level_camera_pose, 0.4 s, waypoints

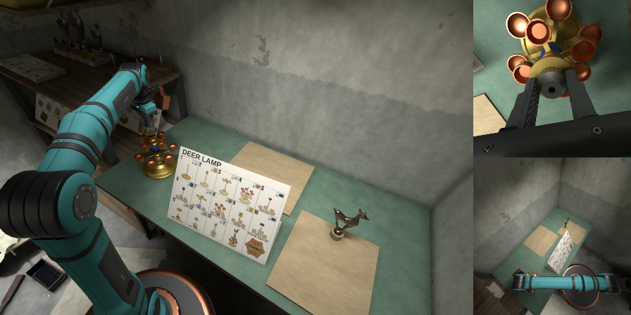R -357 564 800, 0 100 0, -77 0 64, 32. Camera 805, 2 67 74, 100 -2 0
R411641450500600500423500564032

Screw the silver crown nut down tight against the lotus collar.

R411641450500600500514500599021
